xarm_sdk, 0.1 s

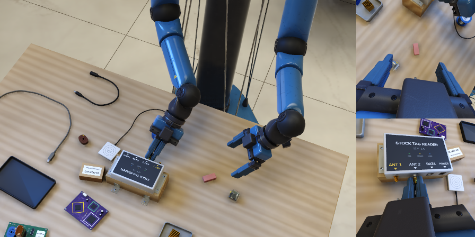R 565 -138 59, 66 -36 -66, -17 -93 34, 7. L 557 116 125, 15 -56 -82, -97 -25 -1, 94. Base. Camera 1398 35 1495, -57 -7 -82, -19 98 5
right.set_servo_cartesian([565.2, -138.5, 58.6, 153.0, -42.1, 8.1])
right.set_gripper_position(67)
left.set_servo_cartesian([557.3, 116.2, 125.2, -179.6, -35.1, -75.6])
left.set_gripper_position(850)
base.move(0.0, 0.0, 0.0)

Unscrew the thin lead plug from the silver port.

right.set_servo_cartesian([564.9, -138.9, 57.5, 138.4, -36.7, 17.5])
right.set_gripper_position(2)
left.set_servo_cartesian([557.0, 116.2, 125.5, -179.6, -35.1, -75.6])
base.move(-0.1, -0.1, 0.0)
